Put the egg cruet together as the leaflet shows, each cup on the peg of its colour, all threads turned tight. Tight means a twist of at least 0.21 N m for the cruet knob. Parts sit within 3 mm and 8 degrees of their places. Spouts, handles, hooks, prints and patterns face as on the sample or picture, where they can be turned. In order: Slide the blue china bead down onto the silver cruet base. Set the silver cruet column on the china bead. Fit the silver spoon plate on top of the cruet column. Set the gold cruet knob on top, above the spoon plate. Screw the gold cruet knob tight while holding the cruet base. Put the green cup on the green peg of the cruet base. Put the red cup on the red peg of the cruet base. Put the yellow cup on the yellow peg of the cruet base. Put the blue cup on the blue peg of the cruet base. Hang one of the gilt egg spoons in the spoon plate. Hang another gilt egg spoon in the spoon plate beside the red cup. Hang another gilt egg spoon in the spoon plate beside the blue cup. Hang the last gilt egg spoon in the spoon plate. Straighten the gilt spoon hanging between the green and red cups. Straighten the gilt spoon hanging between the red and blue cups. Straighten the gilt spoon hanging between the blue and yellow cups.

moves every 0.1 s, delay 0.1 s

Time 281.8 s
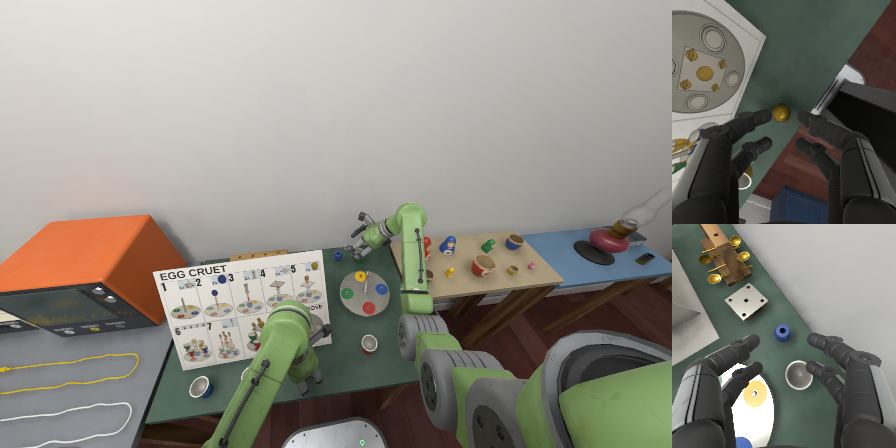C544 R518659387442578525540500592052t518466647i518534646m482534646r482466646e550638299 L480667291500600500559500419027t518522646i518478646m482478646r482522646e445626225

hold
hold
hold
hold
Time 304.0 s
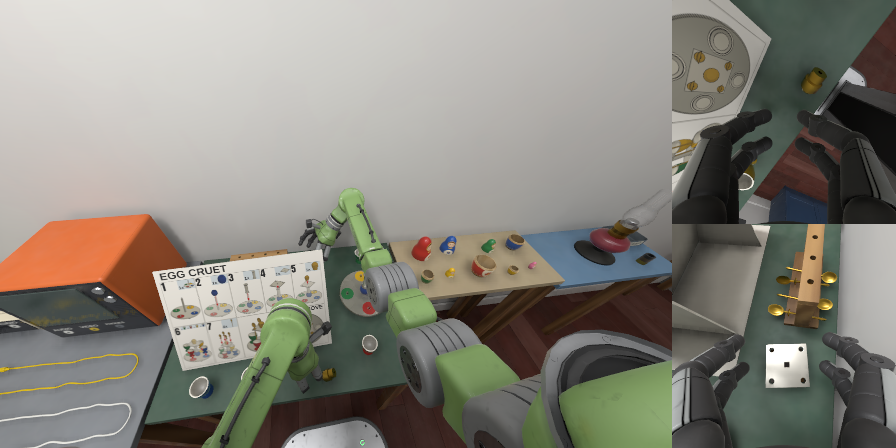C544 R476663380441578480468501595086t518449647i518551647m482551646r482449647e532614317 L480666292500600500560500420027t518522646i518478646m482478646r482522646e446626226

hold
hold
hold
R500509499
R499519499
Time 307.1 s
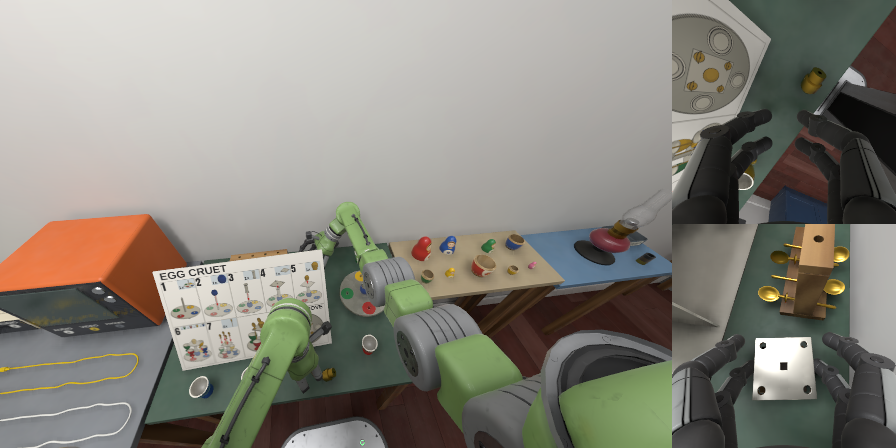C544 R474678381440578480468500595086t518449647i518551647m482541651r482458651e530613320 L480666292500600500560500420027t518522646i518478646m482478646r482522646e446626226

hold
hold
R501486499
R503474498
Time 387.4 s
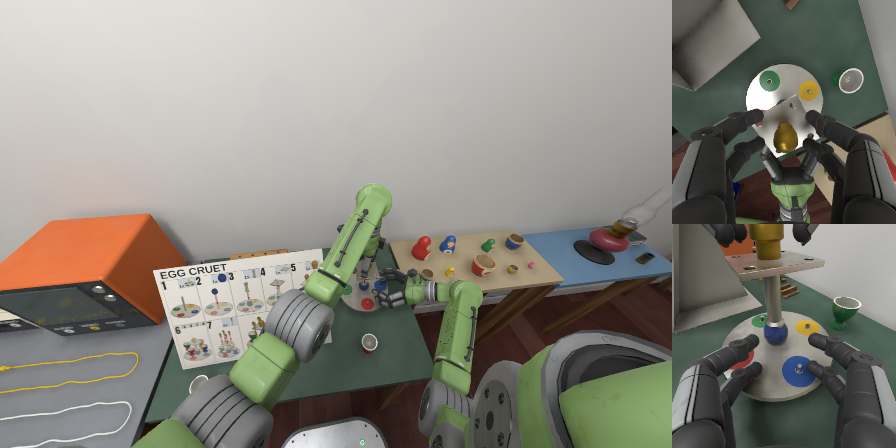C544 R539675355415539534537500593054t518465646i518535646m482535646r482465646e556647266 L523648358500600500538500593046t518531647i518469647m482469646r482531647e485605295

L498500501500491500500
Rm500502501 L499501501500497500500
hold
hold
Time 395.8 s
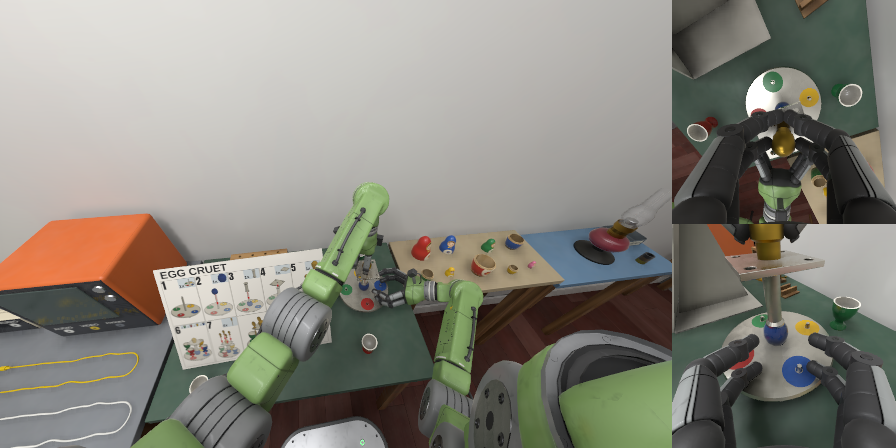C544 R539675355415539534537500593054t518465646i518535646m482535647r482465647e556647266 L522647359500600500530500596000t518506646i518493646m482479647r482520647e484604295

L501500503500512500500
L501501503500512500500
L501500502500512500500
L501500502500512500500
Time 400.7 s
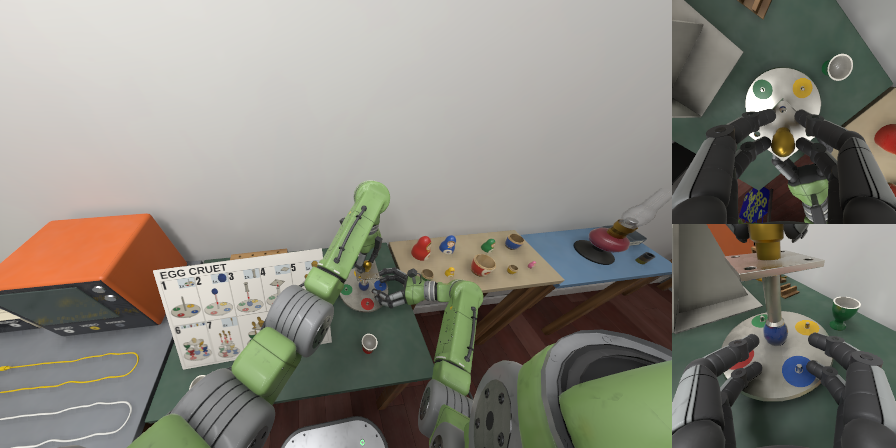C544 R539675355415539534537500593054t518465646i518535646m482535647r482465646e556647266 L522647361500600500566499575026t518522647i518480647m482476647r482524647e485605296

hold
Rm500503501
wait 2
L500501500500498500500
L501501499500494500500
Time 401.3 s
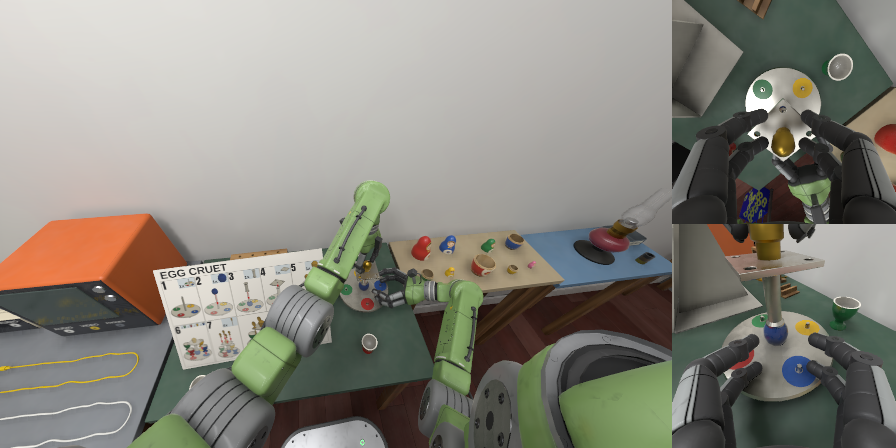C544 R539675355415539534537500593054t518465646i518535646m482535647r482465647e556647266 L522647361500600500565499576036t518526647i518474647m482474647r482526647e485605296

L503501498499490500500
L505501497499485500500
L506500496500481500500
L506501495500480500500
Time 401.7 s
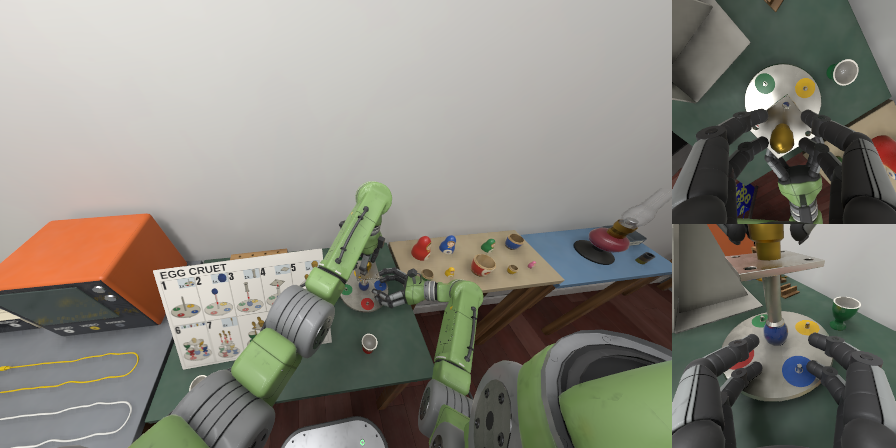C544 R539675355415539534537500593054t518465646i518535646m482535647r482465647e556647266 L524647359500600500551500586036t518526647i518474647m482474647r482526647e486604296

L506501496500483500500
L504501498500488500500
L502500499500493500500
Rm500503500 L500501500500500500500
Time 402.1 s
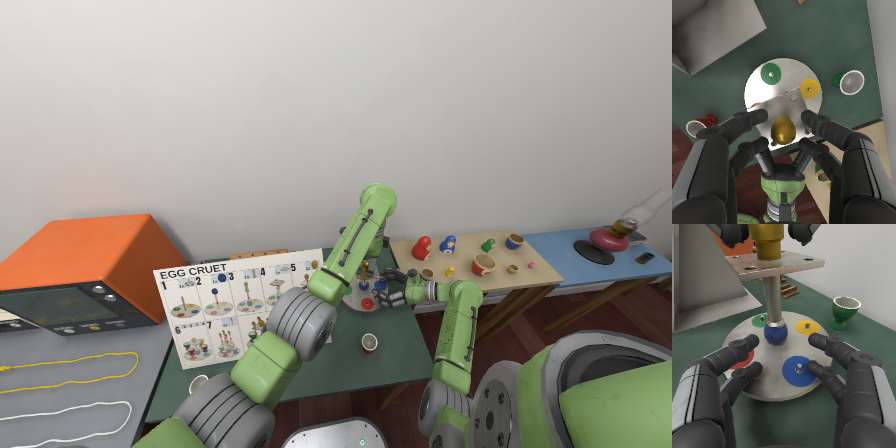C543 R539675355415539534537500593054t518465646i518535646m482535647r482465647e556647266 L526647358500600500531500595036t518526647i518474647m482474647r482526647e486604295

L500501500500505500500
L500500501500508500500
L500500501499508500500
hold
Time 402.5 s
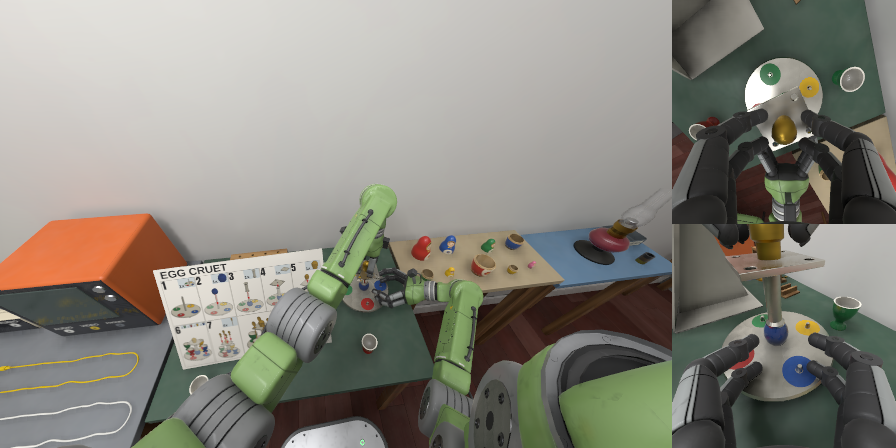C544 R539675355414539534537500593054t518465646i518535646m482535646r482465647e556647267 L526647358500600500538500593036t518526647i518474647m482474647r482526647e486604294

L500501500500502500500
Rm500502501
hold
hold
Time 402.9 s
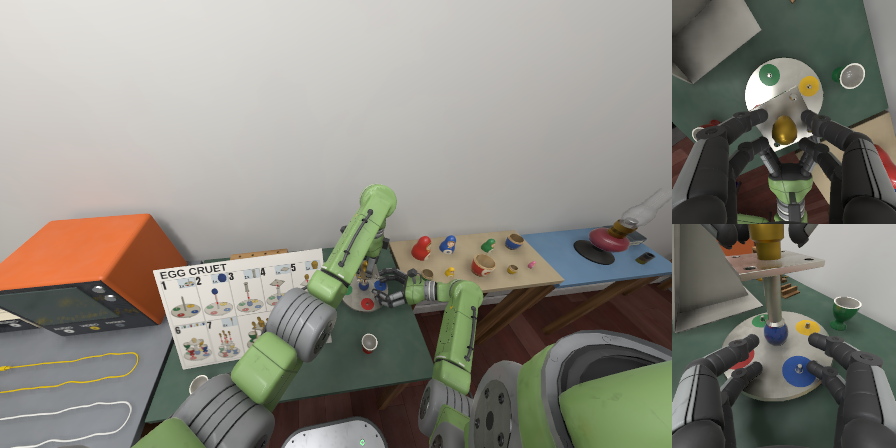C544 R539675355414539534537500593054t518465646i518535646m482535647r482465647e556647267 L526648357500600500541500591036t518526647i518474647m482474647r482526647e486604294

Lt500495500i500504500m500504500r500496500
Lt500494500i500505500m500505500r500495500
Lt500494500i500505500m500505500r500495500
Lt500494500i500505500m500505500r500495500
Rr500498500 Lt500494500i500505500m500505500r500495500
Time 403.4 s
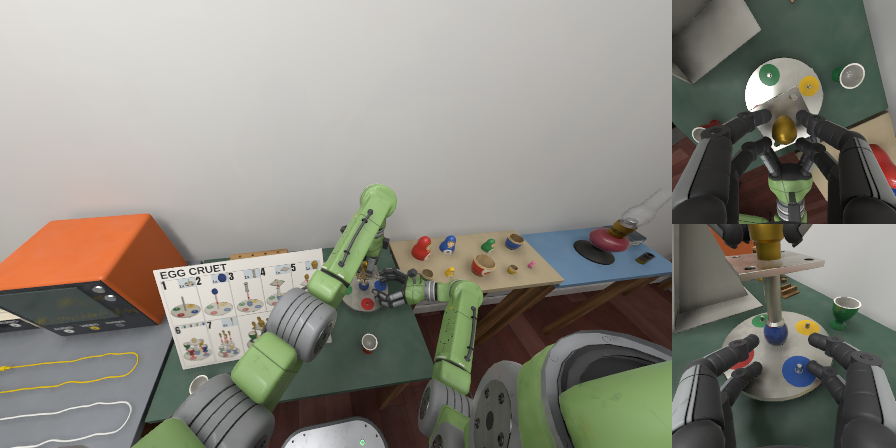C544 R539675355415539534537500593054t518465646i518535646m482535647r482465647e556647267 L526648357500600500541500591025t518520647i518479647m482479647r482522647e486604294

Lt500494500i500505500m500505500r500495500
Lt500494500i500506500m500505500r500495500
Lt500494500i500506500m500505500r500495500
Lt500494500i500506500m500505500r500495500
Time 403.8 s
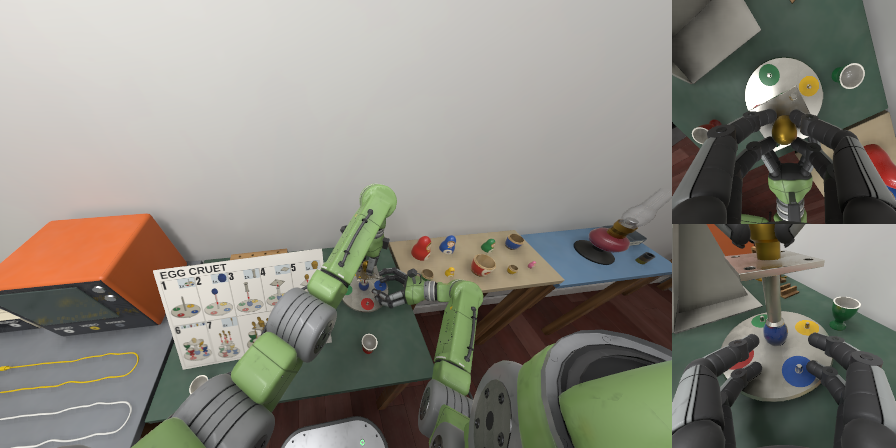C544 R539675355415539535537500593054t518465646i518535646m482535647r482465646e556647266 L526648357500600500541500591012t518512647i518485647m482484647r482516647e486604294

Rr500499501 Lt500499500i500506500m500505500r500495500
Lt500500499i500506500m500505500r500494500
Li500501500m500505500r500494500
Li500500499m500506499r500499499
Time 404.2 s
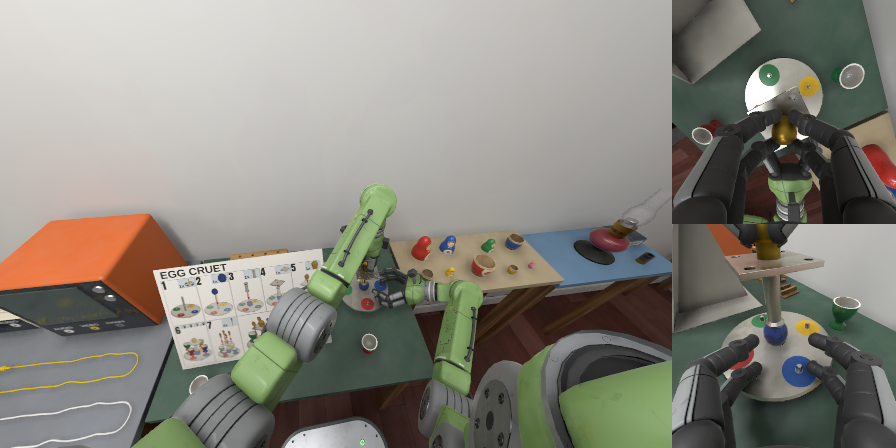C544 R539675355415539535537500593054t518465646i518535646m482535647r482465646e556647266 L526648357500600500541500591006t519511647i518490648m482489647r482511647e486604294

Lt500494498i500508497m500505498r500494497
Lt500489496i500514494m500510495r500488494
Lt500489496i500515494m500511494r500486494
Li500514494m500511495
Lm500511495
Lt499492497i500513494
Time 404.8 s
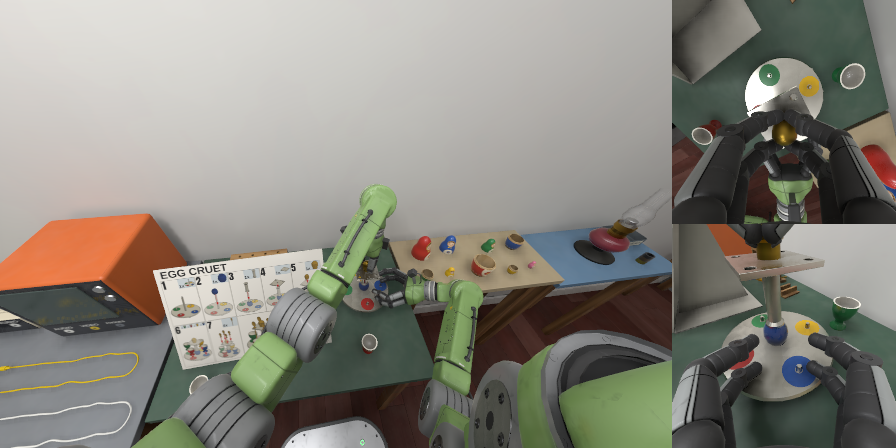C544 R539675355415539534537500593054t518465646i518535646m482535646r482465646e556647266 L526648357500600500541500591000t519507646i518492646m482493646r482508646e486604294

Rm500503500
hold
hold
hold
Rm500503501
hold
Rr500499501
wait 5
L501500501500502500500
L501500501500504500500
L501499501500506500500i500514494m500511495r500487495
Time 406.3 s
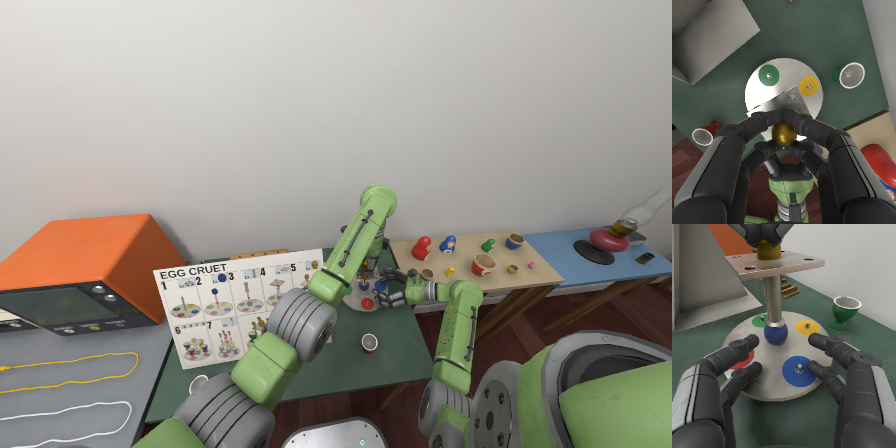C544 R539675355415539534537500593054t518465646i518535646m482535646r482465647e556647266 L526648358500600500542500591000t519506646i518492646m482493646r482508646e487604294

Rm500502501 L500499501500507500500t499491496i500516493m500513494r500486494
L500500501500509500500t499490495i500518492m500515493r500484493
L500500501500510500500t499489494i500520490m500516492r500483491
L500499501500510500500
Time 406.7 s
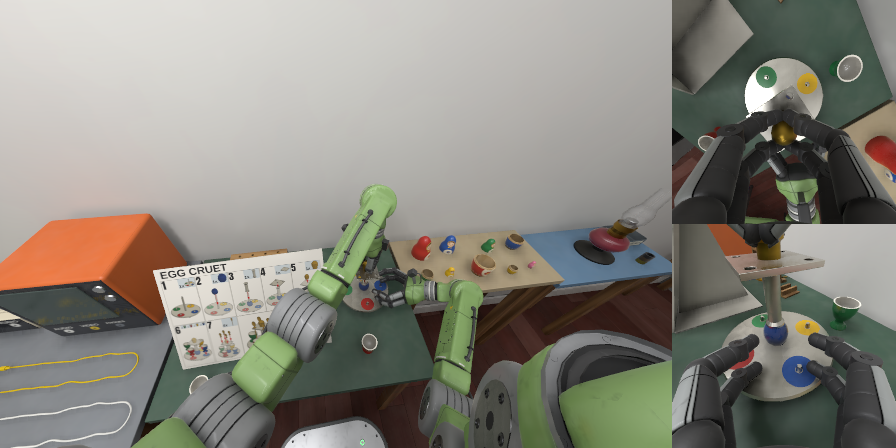C544 R539675355415539534537500593054t518465646i518535646m482535647r482465647e556647266 L526648358500600500552500585000t520505646i518492647m482494645r482507646e487605294

L500499501500510500500t499490495
L500499501500510500500
L501499501500509500500
L501499501500508500500
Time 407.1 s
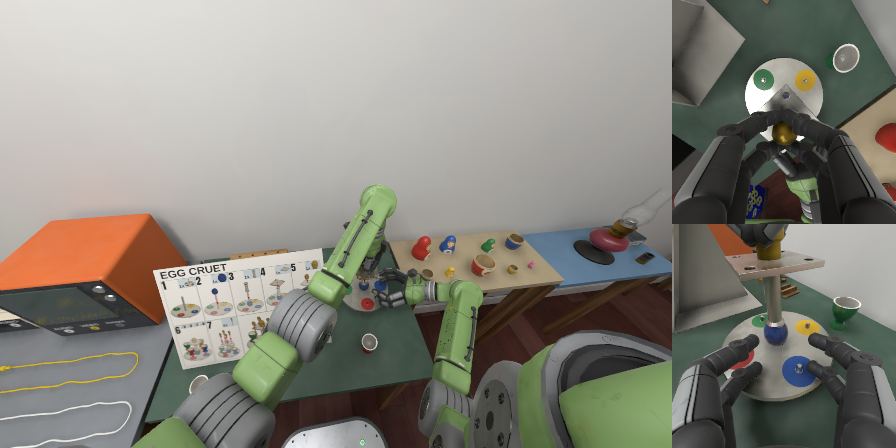C544 R539675355415539534537500593054t518465646i518535646m482535647r482465647e556647266 L526648357500600500563500577000t520504645i518492647m482496645r482507646e487605295

L501499501500507500500
hold
Rr500498501 Lr500482492
hold
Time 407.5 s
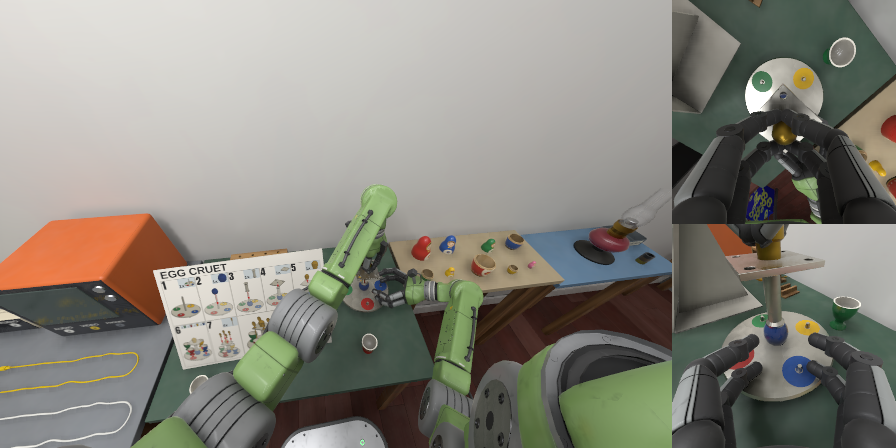C544 R539675355415539534537500593054t518465646i518535646m482535647r482465647e556647266 L526648357500600500569500573000t520502644i518491647m482496645r482507646e487606295

hold
Lt499493496i500520490m500513493r500483491
Lt499499498i500512494m500506496r500491495
Lt499508501i500500498m500495500r500502499
Lt499513502i500494499m500489501r500508500
Lt499514503i500493500m500488502r500508501
L500500501t499511502i500494500m500488502r500508501
Lt499504501m500494501r500504501
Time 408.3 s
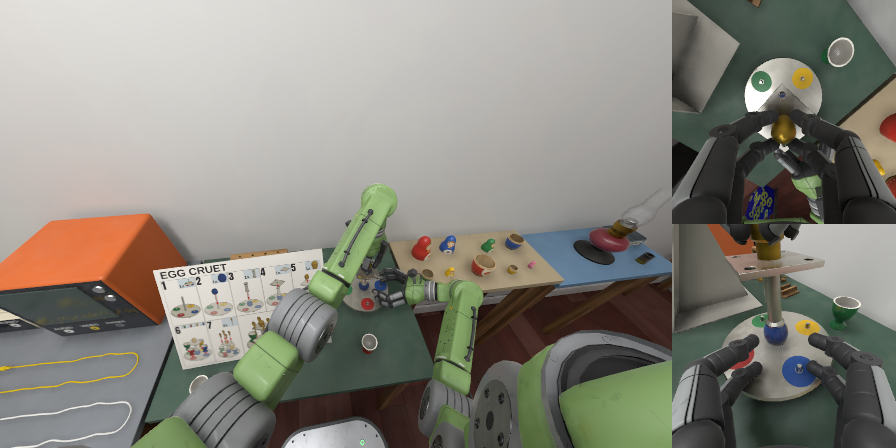C544 R539675355415539534537500593054t518465646i518535646m482535647r482465647e556647266 L526647358500600500569500572014t519515646i518485646m482486646r482514646e487605295

Lt499500500i500499500m500499500
Lt500498500
Li500501500m500502500
Lr500499500
hold
Rr500498500
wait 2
Lt500501500i500499500m500499500r500501500
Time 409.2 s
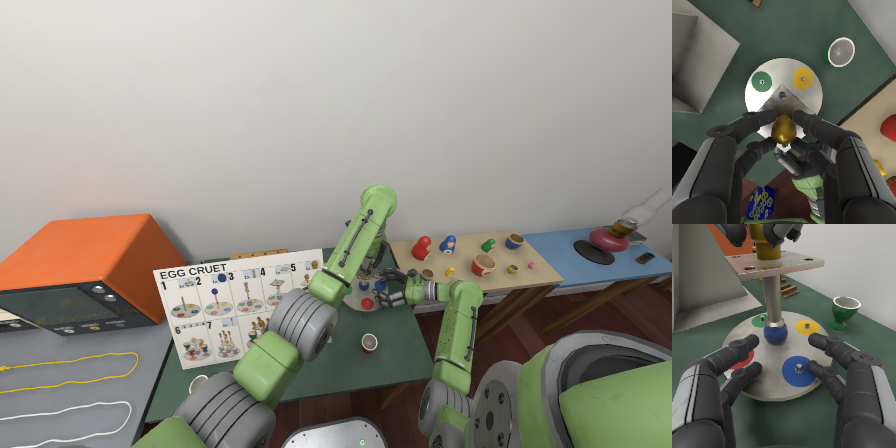C544 R539675355415539535537500593054t518465646i518535646m482535647r482465646e556647266 L526648358500600500569500572016t519516647i518484646m482484647r482516647e487605295

Lt500511503i500489503m500489503r500512503
Lt500528505i500469505m500469505r500532505
Lt500546502i500454502m500453502r500548502
Lt500544497i500453497m500453497r500546497
hold
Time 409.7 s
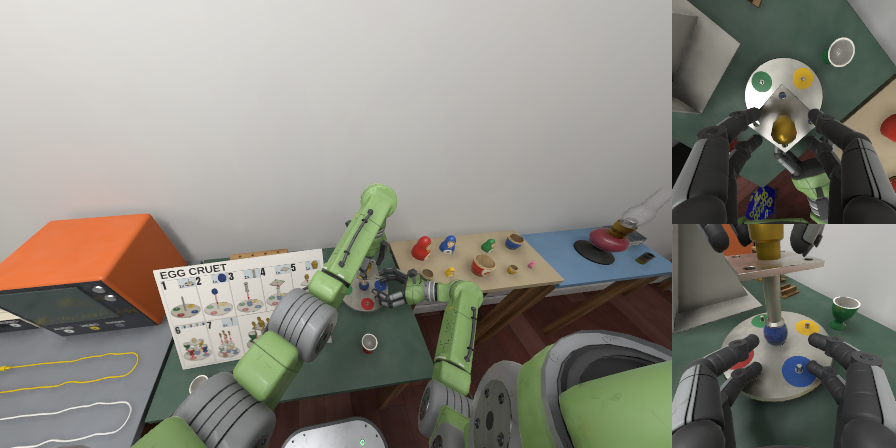C544 R539675355415539535538500593054t518465646i518535646m482535647r482465646e556647266 L526648358500600500569500572070t519544652i518457652m482457652r482544652e487605295

Lt500515496r500514496
Lt500507498r500505498
Rr500499501
Lt500501500
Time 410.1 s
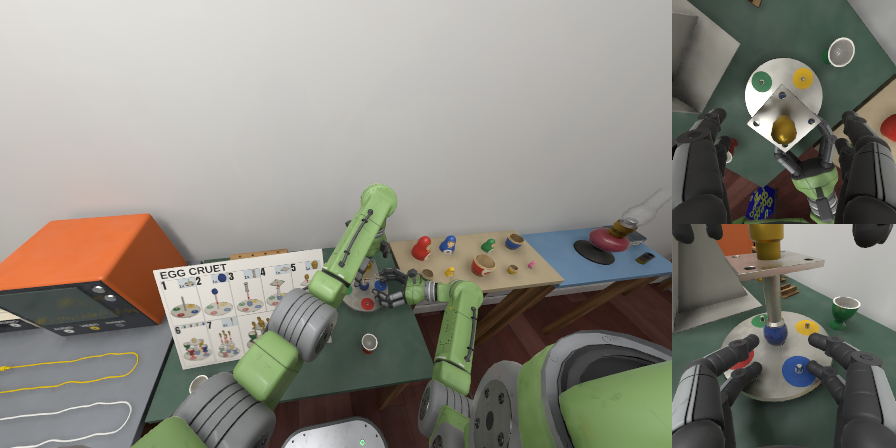C544 R539675355415539535538500593054t518465646i518535646m482535647r482465646e556647266 L526647358500600500569500572126t519574647i518427647m482427647r482573647e487605295

Lt500493500i500504500m500504500r500497500
Rm500503500 L501501500t500493501i500505500m500505500r500495500
L501500499t500495500
L502500498t500497499i500504499m500503499r500496499
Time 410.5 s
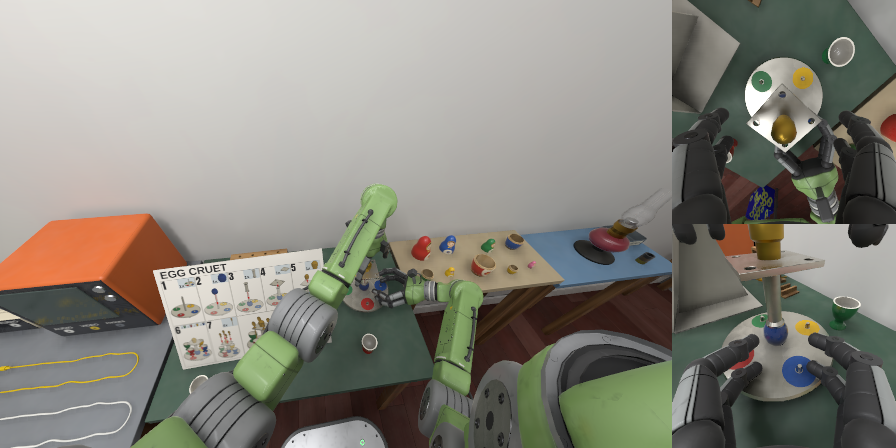C544 R539675355415539534537500593054t518465646i518535646m482535646r482465646e556647266 L526648357500600500569500572122t519569647i518431647m482431647r482569647e487605295

L503500498t500497500i500504500m500503500r500496500
L504500498t500497500i500504500m500504500r500496500
Rm500502501r500498501 L504500497t500497500i500505500m500504500r500495500
L504500497t500497500i500505500m500504500
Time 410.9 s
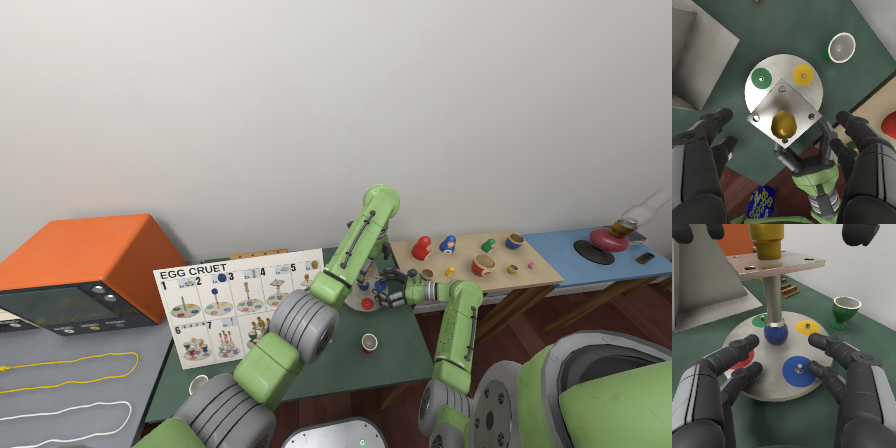C544 R539675355414539534537500593054t518465646i518535646m482535646r482465646e556647267 L527647356500600500569500572114t519566647i518435647m482435647r482565647e487605294

L503500497t500497500i500505500m500504500r500496500
L502500498t500497500i500505500m500504500r500496500
L502500499t500497500i500505500m500504500r500496500
Re499501498 L502500500t500497500i500505500m500504500r500496500e502503501
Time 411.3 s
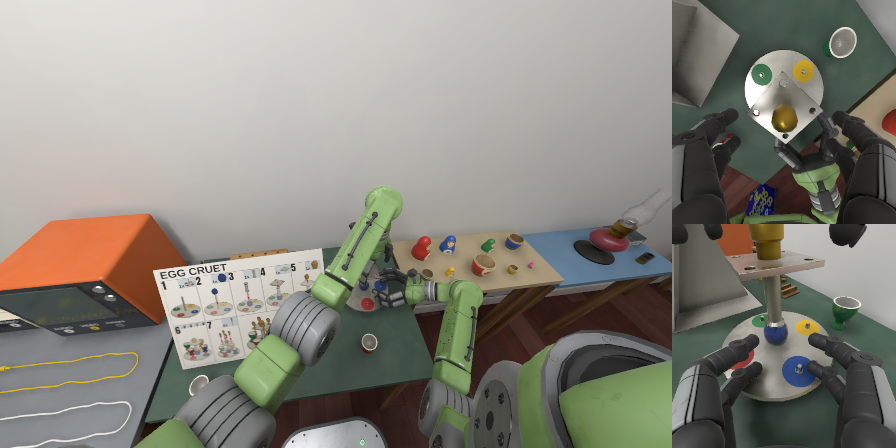C544 R539675355415539534537500593054t518465646i518535646m482535646r482465647e556647267 L528647355500600500569500572104t519561647i518442647m482440647r482559647e488605293

Lt500497500i500505500m500504500r500496500
L500501500t500497500i500505500m500504500r500496500
Lt500496500i500505500m500504500r500496500
Lt500496500i500505500m500504500r500496500
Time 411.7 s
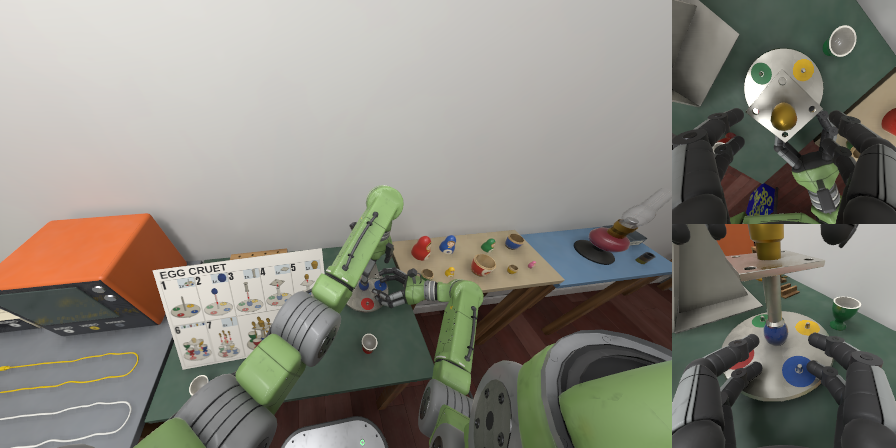C544 R539675355415539534537500593054t518465646i518535646m482535646r482465647e556647266 L529647355500600500569500572094t519558647i518447647m482444647r482555647e488606293

Lt500496500i500505500m500504500r500496500
Lt500496500i500505500m500504500r500495500
Lt500496500i500505500m500504500r500495500
Lt500496500i500505500m500504500r500495500
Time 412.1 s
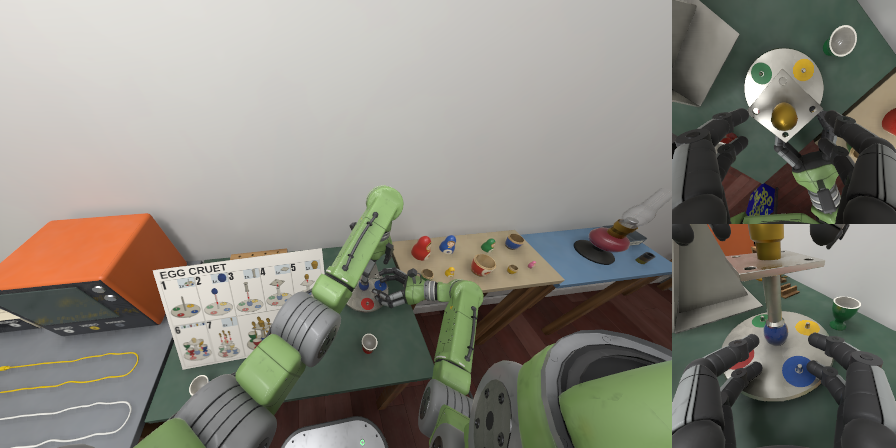C544 R539675355415539534537500593054t518465646i518535646m482535646r482465647e556647266 L529647355500600500569500572083t519552647i518453647m482449647r482550647e488606293

Rm500502501 Lt500496500i500505500m500504500r500495500
Lt500496500i500505500m500504500r500495500
Lt500496500i500505500m500504500r500495500
Rr500498501 Lt500496500i500505500m500505500r500495500
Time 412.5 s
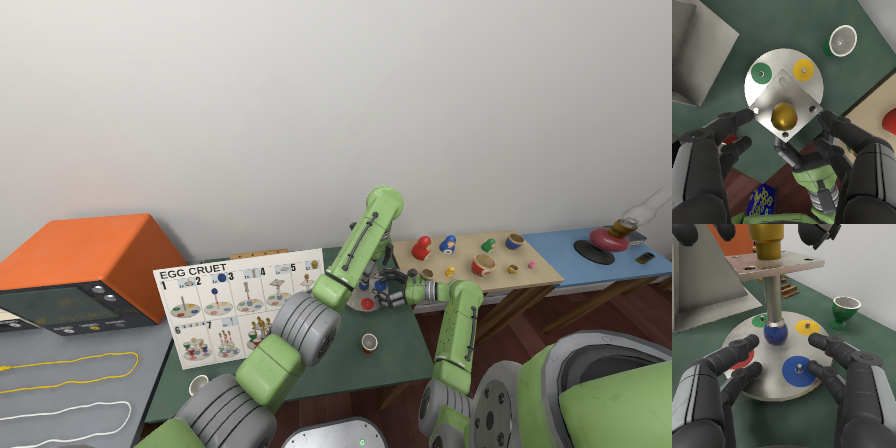C544 R539675355415539534537500593054t518465646i518535646m482535647r482465647e556647266 L529647355500600500569500572073t519548647i518459647m482453647r482544647e488606293

Lt500497500i500505500m500505500r500495500
Lt500496500i500505500m500505500r500495500
Lt500495500i500505500m500505500r500495500
Lt500495500i500505500m500505500r500495500
